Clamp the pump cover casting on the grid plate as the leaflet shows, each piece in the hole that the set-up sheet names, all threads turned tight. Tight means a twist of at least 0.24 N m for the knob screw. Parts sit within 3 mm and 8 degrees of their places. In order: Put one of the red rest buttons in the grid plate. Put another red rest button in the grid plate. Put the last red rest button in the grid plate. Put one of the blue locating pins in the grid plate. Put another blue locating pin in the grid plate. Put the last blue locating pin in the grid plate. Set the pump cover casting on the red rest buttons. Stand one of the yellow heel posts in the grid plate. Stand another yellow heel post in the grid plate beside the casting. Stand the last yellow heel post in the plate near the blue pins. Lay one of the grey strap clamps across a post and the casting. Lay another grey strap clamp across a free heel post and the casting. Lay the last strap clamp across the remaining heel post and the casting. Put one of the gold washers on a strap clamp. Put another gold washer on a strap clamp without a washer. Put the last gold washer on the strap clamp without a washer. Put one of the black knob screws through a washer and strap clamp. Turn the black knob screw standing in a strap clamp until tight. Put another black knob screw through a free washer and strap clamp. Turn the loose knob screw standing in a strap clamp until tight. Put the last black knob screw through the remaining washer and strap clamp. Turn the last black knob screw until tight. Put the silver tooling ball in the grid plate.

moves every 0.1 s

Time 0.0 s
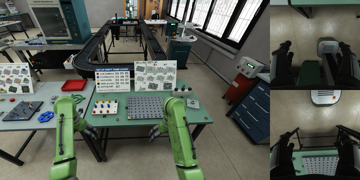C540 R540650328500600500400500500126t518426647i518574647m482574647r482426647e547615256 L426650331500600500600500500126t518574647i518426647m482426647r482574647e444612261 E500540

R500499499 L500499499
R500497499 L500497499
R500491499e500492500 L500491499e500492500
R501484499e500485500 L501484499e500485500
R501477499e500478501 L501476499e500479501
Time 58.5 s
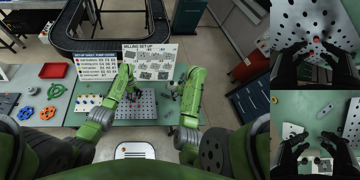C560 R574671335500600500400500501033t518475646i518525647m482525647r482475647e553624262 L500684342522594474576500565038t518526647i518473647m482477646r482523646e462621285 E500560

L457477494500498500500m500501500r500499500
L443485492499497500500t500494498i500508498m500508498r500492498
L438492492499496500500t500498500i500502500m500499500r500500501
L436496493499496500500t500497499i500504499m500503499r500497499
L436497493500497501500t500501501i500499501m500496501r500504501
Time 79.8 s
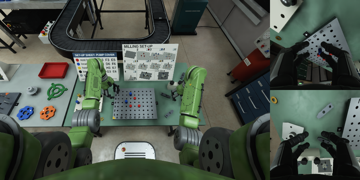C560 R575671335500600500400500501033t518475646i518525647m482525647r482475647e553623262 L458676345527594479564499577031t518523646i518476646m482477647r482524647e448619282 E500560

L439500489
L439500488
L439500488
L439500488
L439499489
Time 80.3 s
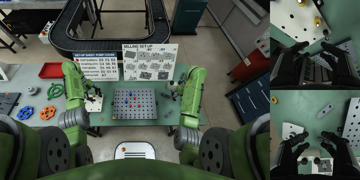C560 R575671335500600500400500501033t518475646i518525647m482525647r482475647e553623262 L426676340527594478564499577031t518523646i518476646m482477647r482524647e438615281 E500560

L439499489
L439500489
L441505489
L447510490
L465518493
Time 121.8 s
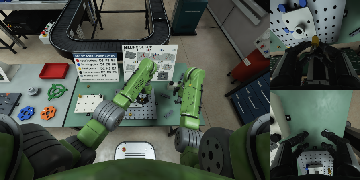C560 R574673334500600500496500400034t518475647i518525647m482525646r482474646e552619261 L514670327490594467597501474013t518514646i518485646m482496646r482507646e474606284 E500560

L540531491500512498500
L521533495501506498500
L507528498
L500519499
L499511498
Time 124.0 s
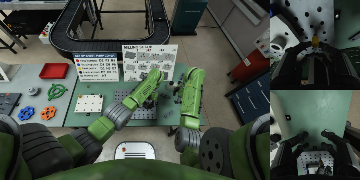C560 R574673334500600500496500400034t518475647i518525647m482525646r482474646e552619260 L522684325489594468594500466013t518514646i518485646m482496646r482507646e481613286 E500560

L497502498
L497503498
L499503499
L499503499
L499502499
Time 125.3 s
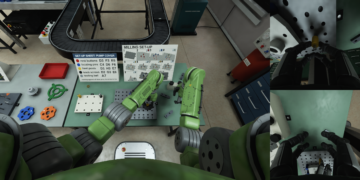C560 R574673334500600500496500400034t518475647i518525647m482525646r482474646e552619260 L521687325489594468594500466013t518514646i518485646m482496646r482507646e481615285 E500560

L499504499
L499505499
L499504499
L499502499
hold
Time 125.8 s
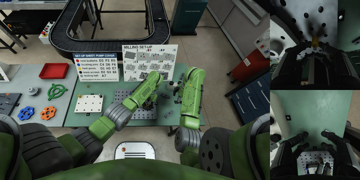C560 R574673334500600500496500400034t518475647i518525647m482525646r482474646e552619260 L521689325489594468594500466013t518514646i518485646m482496646r482507646e481615285 E500560

Lt500487495i500520490
hold
L499500499t500491496i500516493m500515492r500486493
Lt500496499i500505499m500505498r500495498
Lt500500499i500499501m500499500r500501500
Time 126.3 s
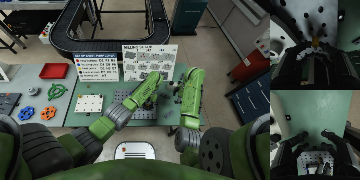C560 R574673335500600500496500400034t518475647i518525647m482525646r482474646e552619261 L522689325489594468594500466015t518516646i518485647m482496646r482508646e481615286 E500560

Lt500501500i500498500m500499500r500501500
Lt500501500i500498500m500498500r500502500
Lt500502500i500498500m500498500r500502500
Lt500506500i500495500m500493500r500507500
Lt500511500i500492500m500484500r500513500
L499499499t500507500i500494500m500484500r500512500
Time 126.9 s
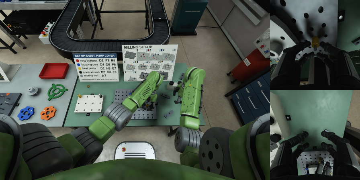C560 R574673334500600500496500400034t518475647i518525647m482525646r482474646e552619260 L521690325489594468594500466027t518522646i518479647m482488647r482514646e481615285 E500560

L499498499t500502500i500497500r500509500
L499495499t500497500
L499486499
L498474499t500499500
L492460500500498500500
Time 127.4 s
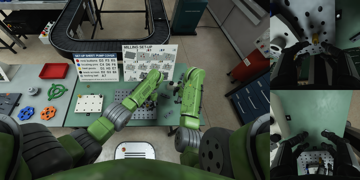C560 R574673334500600500496500400034t518475647i518525647m482525646r482474646e552619260 L521684325489594468594500466031t518523646i518476647m482477647r482523646e480613285 E500560

L484452502499494500500
L467461505499486500500
L450477508499479501500
L440491510499476501500
L438499511499475501500
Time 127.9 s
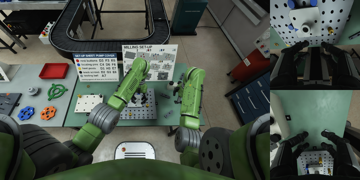C560 R574673335500600500496500400034t518475647i518525647m482525646r482474646e552619261 L503667329499594467600499494031t518524646i518476647m482476647r482523646e467608281 E500560

L438503511499474501500
L438504510499473501500
L438504510499474501500
L438503510499474501500
Re500501501 L438503510500474501500e477501499
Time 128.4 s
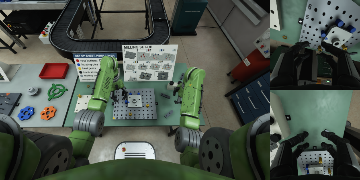C560 R574673335500600500496500400034t518475647i518525647m482525646r482474646e553619261 L471669335515594469591499541031t518524646i518476647m482476647r482523646e453612278 E500560

L438504510500474501500
L438504510500474501500
L438504510500474501500
L438503510500474501500
L438503510500474501500
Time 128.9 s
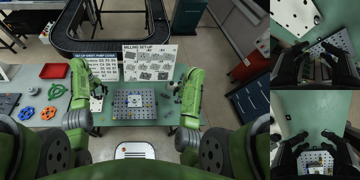C560 R574673335500600500496500400034t518475647i518525647m482525646r482474646e553619261 L442671341527594477566499576031t518524646i518476647m482476647r482523646e441613280 E500560

L440503509500474501500
L439504509500474501500
L439503509500474501500
L440505509500474501500
L446514509501476502500
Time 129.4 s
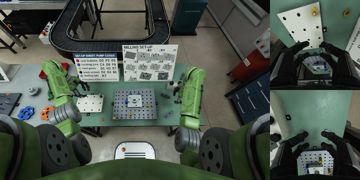C560 R574673334500600500496500400034t518475647i518525647m482525646r482474646e553619260 L407673348535593493519501598031t518524646i518476647m482476647r482523646e426614286 E500560

L456524507501481502500
L474529504501488501500
L491528501
L500523499
L502516499
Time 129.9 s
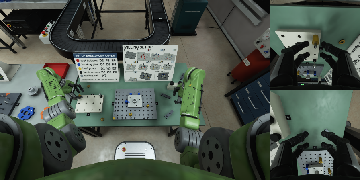C560 R574673334500600500496500400034t518475647i518525647m482525646r482474646e553619260 L395687350535594499500501600031t518524646i518476647m482476647r482523646e419617289 E500560

L501508499
hold
hold
hold
hold
hold
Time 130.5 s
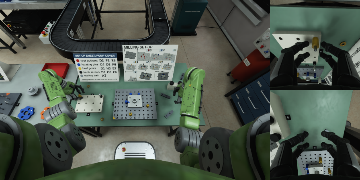C560 R574673334500600500496500400034t518475647i518525647m482525646r482474646e553619260 L395689350534594500500500600031t518524646i518476647m482476647r482523646e419618289 E500560

L503499499
hold
hold
hold
Lt500495500i500506500m500505500r500495500
hold
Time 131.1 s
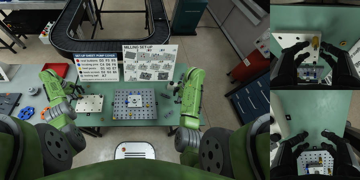C560 R574673334500600500496500400034t518475647i518525647m482525646r482474646e553619260 L396689350534594500500500600027t518521647i518478647m482478647r482522647e419619288 E500560

Lt500495500m500505500
Lt500495500i500506500m500505500r500495500
Lt500495500i500506500m500505500r500495500
Lt500495500i500506500m500505500r500495500
L501499499t500501500i500501499m500505500r500495500
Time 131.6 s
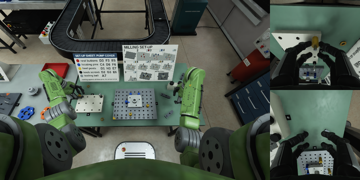C560 R574673334500600500496500400034t518475647i518525647m482525646r482474646e553619260 L395689350534594500500500600017t518516647i518484648m482485647r482515647e419618288 E500560

Lm500505500r500495500
Lt500501499m500505500r500495500
Lm500505500r500495500
Lm500505500r500495500
Lm500505500r500495500
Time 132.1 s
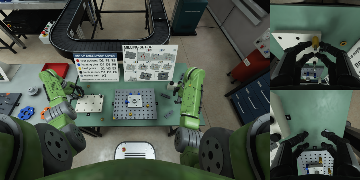C560 R574673334500600500496500400034t518475647i518525647m482525646r482474646e553619260 L396689350534594500500500600019t518518646i518483647m482492647r482508647e419619288 E500560

Lt500498500i500504499m500503499r500497499
Lt500492497i500511496m500510495r500491495
Lt500487496i500518493m500516491r500484491
Lt500486494i500520491m500518490r500482490
L501492499
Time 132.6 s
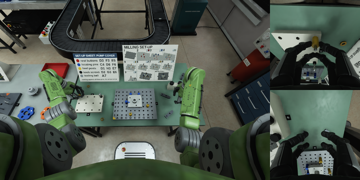C560 R574673334500600500496500400034t518475647i518525647m482525646r482474646e553619260 L396689350534594500500500600015t518516646i518485646m482495646r482506645e419619288 E500560

L501480499m500518491r500482491
L506466500500498500500t500487495i500520492
L518454501500493500500
L533456503500486500500
L550473505499479500500
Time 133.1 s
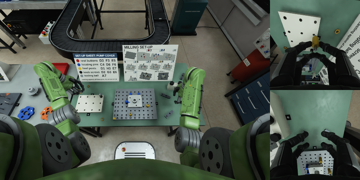C560 R574673334500600500496500400034t518475647i518525647m482525646r482474646e553619260 L405671352533594506485499599014t518516646i518486646m482495646r482505645e425618284 E500560

L562490507499474499500
L566499508499472499500
L567502508500472499500
L566503507500472499500
L565503507500472499500
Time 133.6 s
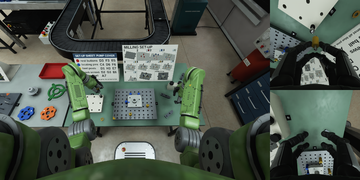C560 R574673334500600500496500400034t518475647i518525647m482525646r482474646e553619261 L439671356526594521439500579014t518516646i518486646m482495646r482505645e441629272 E500560

L565503507500472499500
L565503507501472499500
L566502508501472499500
L566503508501472499500
L565503508500472499500
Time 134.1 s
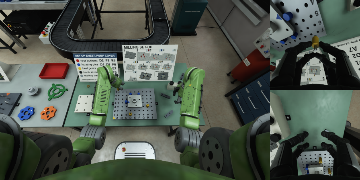C560 R574673335500600500496500400034t518475647i518525647m482525646r482474646e553619261 L474673361513594531408500538014t518516646i518486646m482495646r482505645e452634268 E500560

L564504508500472499500
L564505508501472499500
L553511506501477500500
L533520504500486500500
L514524501500494499500
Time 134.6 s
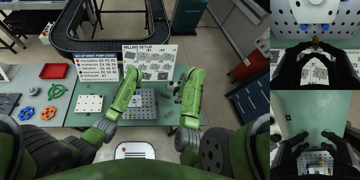C560 R574673334500600500496500400034t518475647i518525647m482525646r482474646e552619260 L499680364499594534400499501014t518516646i518486646m482495646r482505645e464632275 E500560

L503520499
L498512499
hold
hold
hold
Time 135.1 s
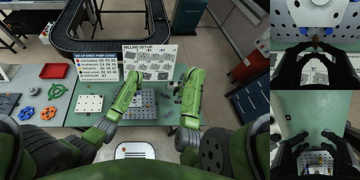C560 R574673334500600500496500400034t518475647i518525647m482525646r482474646e553619261 L500684365500594534400500500014t518516646i518486646m482495646r482505645e465633275 E500560

hold
hold
hold
L498500499
hold
L498499498
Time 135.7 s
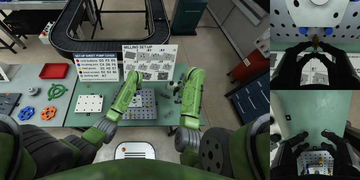C560 R574673334500600500496500400034t518475647i518525647m482525646r482474646e553619261 L499685365500594534400500500014t518516646i518486646m482495646r482505645e464634275 E500560

hold
hold
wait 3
L500501500
L500502501
L500503501
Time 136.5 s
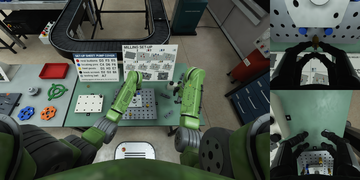C560 R574673334500600500496500400034t518475647i518525647m482525646r482474646e553619261 L499685365500594534400500500014t518516646i518486646m482495646r482505645e464634275 E500560

L499503500
L499503499
L499503499
hold
hold
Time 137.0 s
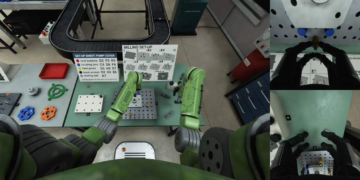C560 R574673334500600500496500400034t518475647i518525647m482525646r482474646e553619261 L499687365500594534400500500014t518516646i518486646m482495646r482505645e464634275 E500560

hold
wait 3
L499502498
L499504498
L499505499
L500504499
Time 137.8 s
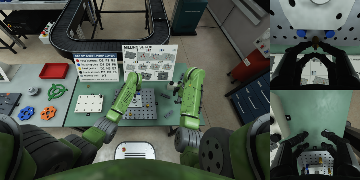C560 R574673334500600500496500400034t518475647i518525647m482525646r482474646e553619261 L499689365500594534400500500014t518516646i518486646m482495646r482505645e464634275 E500560

L500503499
hold
hold
Rt500502500i500498500m500498500r500502500 Lt500490496i500515494m500514493r500487493
Rt500503499i500496499m500496499r500504499 L499500499500499500500t500497499i500505498m500505498r500495498
Rt500509498i500488497m500488497r500511497 Lt500501500i500499500m500499500r500501500
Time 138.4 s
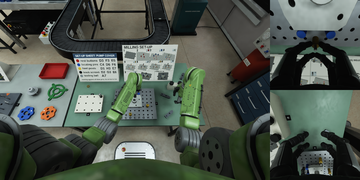C560 R574673335500600500496500400031t518476647i518524646m482524646r482476646e553619261 L499690365500594534400500500015t518516646i518485646m482495646r482506646e464634275 E500560

Rt500501500i500499500m500499500r500501500 Lt500501500i500499500r500501500
Ri500502501 Lt500502500i500499500m500498500r500502500
Rr500496502 Lt500502500i500498500m500498500r500502500
Lt500506500i500495500m500493500r500507500
Lt500509500i500490500m500484500r500516500
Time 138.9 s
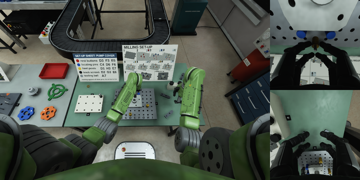C560 R574673335500600500496500400029t518477647i518522647m482522646r482477646e553619261 L499690365500594534400500499022t518520646i518482647m482491646r482509646e464634275 E500560

L499498499t500507500i500493500m500485500
L499495499500501500500t500502500r500511501
L499484499m500494501
L498472498
L489460495499500500500r500501500
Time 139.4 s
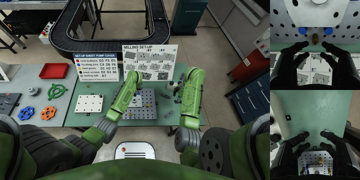C560 R574673334500600500496500400029t518477647i518523647m482523646r482477647e553619261 L499685365500594534400500500034t518526647i518475647m482476647r482524647e464633275 E500560

L476455490497500500500
L459469483494500500500
L446488478492499500500
L439499475492499501500
L439502475492500501500
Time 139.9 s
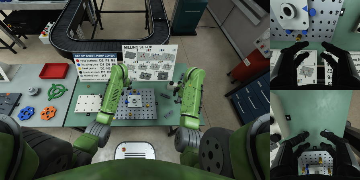C560 R574673335500600500496500400029t518477647i518523647m482523646r482477647e553619261 L477671356500597525400501500034t518525647i518475647m482475647r482525647e456633269 E500560

L439502475491500501500
R500499499 L439502474491500501500
L439502474491500501500
L440502475491500501500
L439502475491499501500
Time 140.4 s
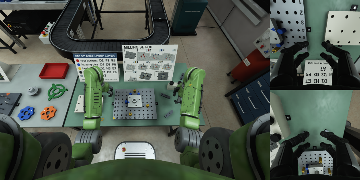C560 R574673335500600500496500400029t518477647i518523647m482523646r482477647e553619261 L446672343501599511400500501034t518525647i518475647m482475647r482525647e449632263 E500560

L442503475492499501500
L452502479493500501500
L465501485495500501500
L480501491497500501500
hold
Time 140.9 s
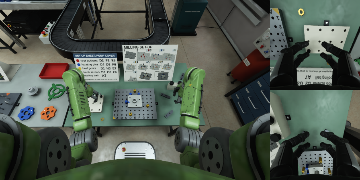C560 R574673335500600500496500400029t518477647i518523647m482523646r482477647e553619261 L425673334500600501400500500034t518525647i518475647m482475647r482525647e445629262 E500560

hold
hold
hold
hold
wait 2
R499500499
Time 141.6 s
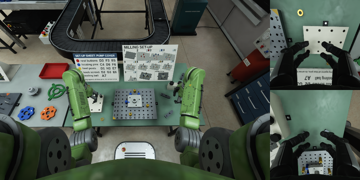C560 R574673335500600500496500400029t518477647i518523647m482523646r482477647e553619261 L424673334500600500400500500034t518525647i518475647m482475647r482525647e445629262 E500560

R499502498500498500500
R498506497500496500500
R497510495500493500500e499512496 Le500495500
R496514494500490500500e498517495
R495517492500487500500
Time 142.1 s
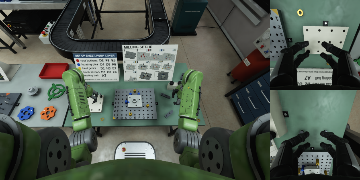C560 R573676333500600500506500400029t518477647i518523647m482523646r482477647e552623259 L424672334500600500400500500034t518525647i518475647m482475647r482525647e445628262 E500560

R494519489500485500500
R493519486501483500500
R492519484500483500500
R492517483500483500500
R492515482500482500500
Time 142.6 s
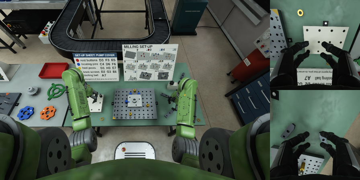C560 R569686326500600500535500406029t518477647i518523647m482523646r482477647e550625252 L424672334500600500400500500034t518525647i518475647m482475647r482525647e445627262 E500560

R492513482500483500500
R493509483500485500500
R494506484500487500500
R495504487500489501500
R496503490500492501500
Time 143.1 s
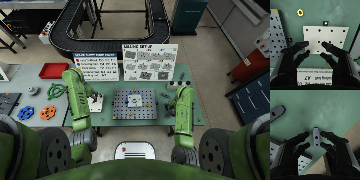C560 R565691318500600500559500419029t518477647i518523647m482523646r482477647e548626243 L424672334500600500400500500034t518525647i518475647m482475647r482525647e445627262 E500560

R498502493500496500500
R500500499500500500500
hold
hold
hold
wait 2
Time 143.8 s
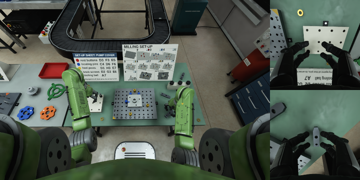C560 R565691318500600500561500421029t518477647i518523647m482523646r482477647e548626243 L424672334500600500400500500034t518525647i518475647m482475647r482525647e445627262 E500560

Re500505500
hold
hold
hold
hold
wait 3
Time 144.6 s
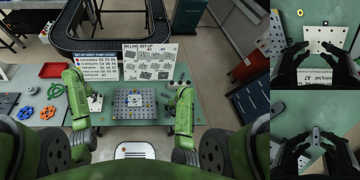C560 R565690318500600500561500421029t518477647i518523647m482523646r482477647e548626243 L424671334500600500400500500034t518525647i518475647m482475647r482525647e445627262 E500560

hold
hold
R500508497500499500500
R499516494
R499519495500499500500
R500516497
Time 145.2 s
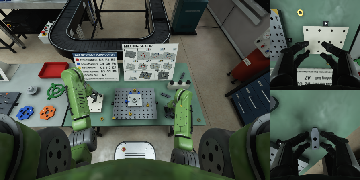C560 R565696317500600500562500421029t518477647i518523647m482523646r482477647e548628242 L424671334500600500400500500034t518525647i518475647m482475647r482525647e445627262 E500560

R500509499
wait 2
Rr500499500
Rt500503500i500498500m500498500r500502500
Rt500505500i500496500m500496500r500504500
hold
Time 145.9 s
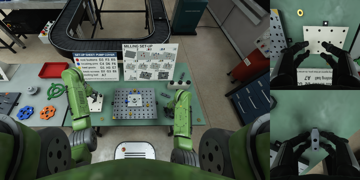C560 R565697317500600500562500421025t518481647i518521646m482520646r482480646e548628242 L424671334500600500400500500034t518525647i518475647m482475647r482525647e445627262 E500560

Rt500505500i500496500m500496500r500504500
Rt500505500i500496500m500496500r500504500
Rt500505500i500496500m500496500r500504500
Rt500499500i500500501m500501500r500504500
Rt500503499i500495499m500495499r500504499
